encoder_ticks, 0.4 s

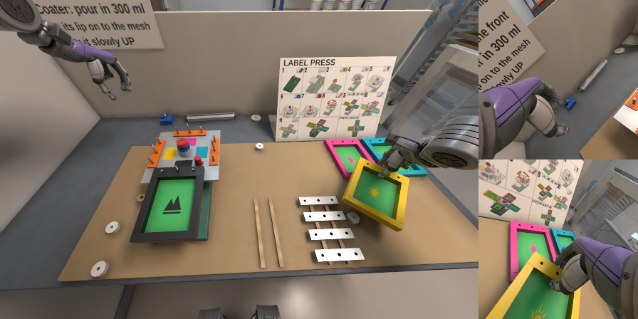R joints 107 91 -93 120 46 -69 82, 440 -444 78, -2 1 -100, 76 -65 -2, 24, tips 15 28 124, 24 67 125, 7 67 125, -10 44 55. L joints 141 52 -111 69 104 -53 -1, 660 338 230, 0 0 -100, -96 26 0, 38, tips 15 -20 125, 24 -74 125, 6 -74 126, -10 -41 66. Torso joints 387. Base. Head -3 50. Camera 177 -3 462, 65 -3 -76, -4 -100 0
3270,3080,995,3415,2571,1264,2978,24,15,28,124,24,67,125,7,67,125,-10,44,55,3647,2643,782,2831,3229,1441,2034,38,15,-20,125,24,-74,125,6,-74,126,-10,-41,66,387,0,0,2048,2020,2614

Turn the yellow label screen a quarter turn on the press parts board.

3323,2779,963,3367,2652,896,3462,9,18,55,114,22,55,121,6,53,120,-10,44,55,3649,2644,782,2833,3229,1440,2034,39,15,-20,125,24,-74,125,6,-74,126,-10,-41,66,386,0,0,2048,2019,2614
